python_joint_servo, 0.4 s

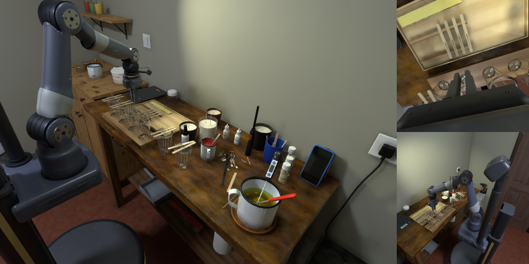R joints -19 28 88 0 64 22, 467 142 126, 0 0 -100, -5 -100 0, 13. Torso joints 532. Base. Camera -57 -816 618, 61 58 -54, 71 -70 4
arm.servo_j([-0.335, 0.481, 1.542, -0.001, 1.118, 0.382])
arm.gripper.move(0.013)
torso.move(0.532)
base.move(0.000, 0.000, 0.000)

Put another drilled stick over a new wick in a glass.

arm.servo_j([-0.319, 0.708, 1.296, -0.002, 1.135, 0.354])
arm.gripper.move(0.017)
